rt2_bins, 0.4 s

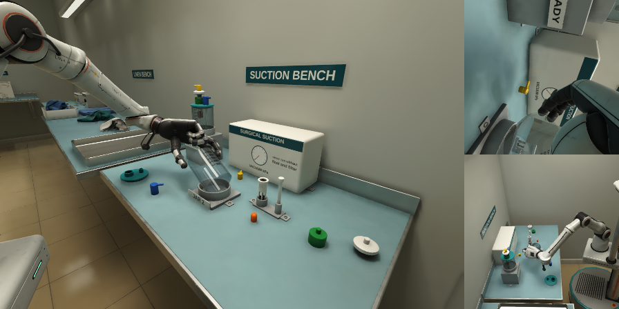R 606 330 111, 23 -86 -45, 96 26 0, 114, tips 21 -1 177, 34 134 178, 9 134 178, -14 57 94, -30 55 85. Base. Camera 423 -357 393, 38 86 -35, 91 -40 1

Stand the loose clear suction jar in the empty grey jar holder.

0 128 127 128 128 128 128 57 128 132 128 128 124 128 128 124 128 128 128 128 128 128 128 128 128 128
